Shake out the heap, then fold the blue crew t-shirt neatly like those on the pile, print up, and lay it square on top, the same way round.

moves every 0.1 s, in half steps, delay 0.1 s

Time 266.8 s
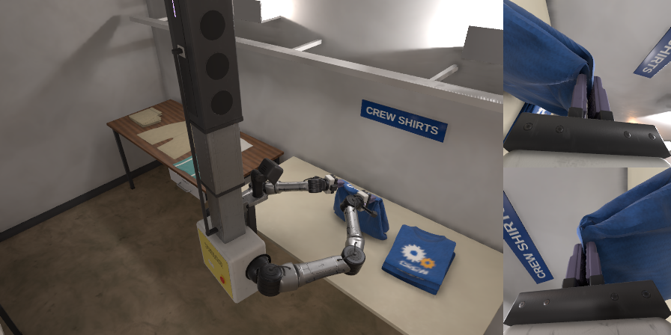C534 R640812632580524555480597486004e590811529 L606812667588525540523403510007e490817671

R456558458496500506500e508530451 L455556456498500505500
R453556455496500506500 L453556457498500507500
R453556455496500506500 L453556455496500508500
R453556457496500506500 L453556457496500508500
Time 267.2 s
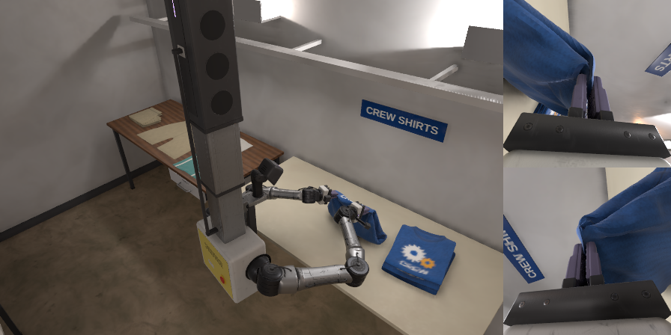C534 R630824623579529554476596483004e592817518 L597824658587530540527404512007e484824673

R453556457496500508500 L455556456496500508500
R455556456496500508500 L455556456498500507500
R455558456494500508500 L455558456498500507500e481526500
R453558457494500506500 L453558457496500508500
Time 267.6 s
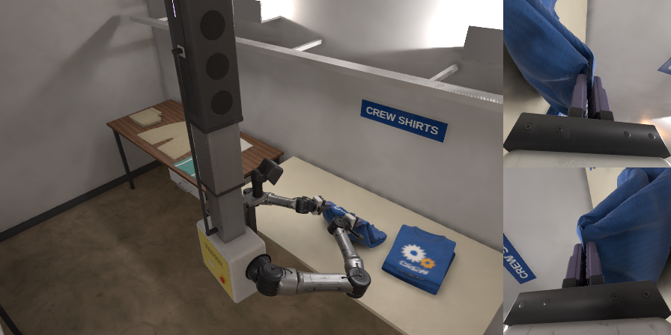C534 R621836614577535553471594481004e592824509 L587836649585535539532406514007e479832673

R454556459496500506500 L453556457496500508500
R453556457496500506500e495524466 L453558457496500508500
R455556454494500508500e495520466 L455556456496500508500
R455556454494500508500e493520467 L455554456496500508500
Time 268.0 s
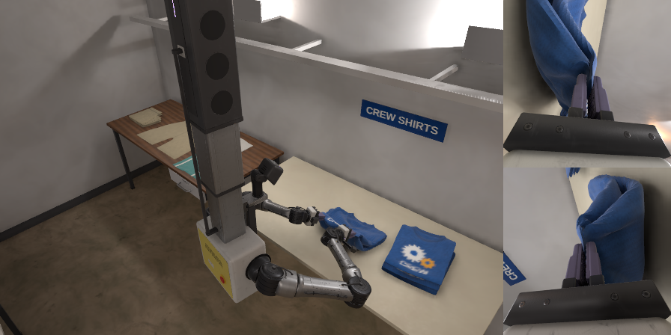C534 R611848605576540552467592477004e591830501 L577848640583540538537408517007e475838673

R453556457494500508500 L453556455497500510500
R453556457494500508500 L451556456495500510500
R451554456494500508500 L453554455495500510500
R452552453494500508500 L452552453497500510500
